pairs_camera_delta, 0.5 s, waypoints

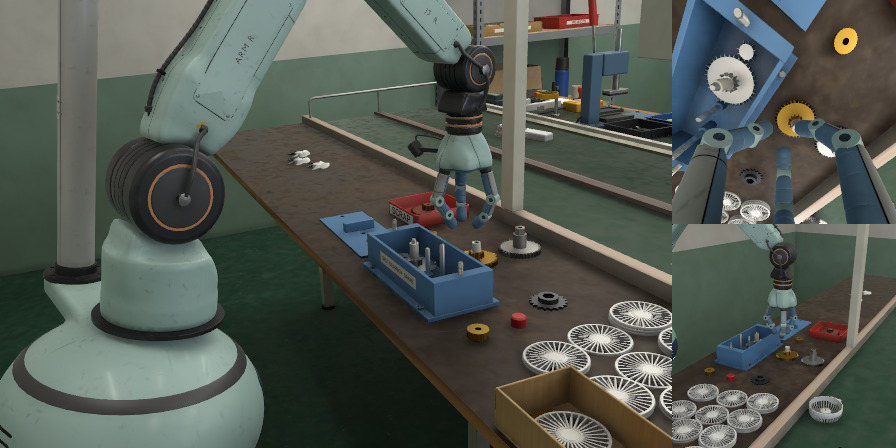R 218 -10 1130, 6 94 32, 90 -19 40, 30, tips 0 -23 146, 20 11 147, -20 11 147. Camera 466, -7 -94 -33

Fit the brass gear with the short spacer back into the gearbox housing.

position x=+24 y=+18 z=+16 rotation rx=+0.7 ry=+5.0 rz=+1.3 grip=+1 thumb thumb_x=+0 thumb_y=+1 thumb_z=+0 index index_x=+0 index_y=+0 index_z=+0 middle middle_x=+0 middle_y=+0 middle_z=+0
